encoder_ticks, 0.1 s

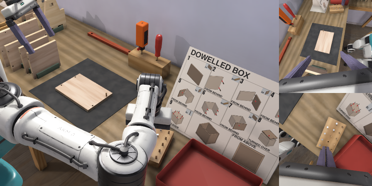R joints 90 92 -98 116 86 -83 1, 341 -446 63, 1 0 -100, 40 -92 1, 4. L joints 109 50 -98 109 112 -68 -20, 453 110 216, 10 -43 -90, -97 -23 0, 128. Torso joints 402. Base. Camera -192 -743 812, 65 40 -65, 54 -84 1
3071,3091,933,3371,3028,1109,2064,4,3293,2617,928,3290,3326,1280,1826,128,402,0,0,2048

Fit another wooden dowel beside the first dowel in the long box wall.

3091,3054,968,3391,3057,1058,2119,0,3293,2617,928,3289,3326,1280,1825,128,402,0,0,2048
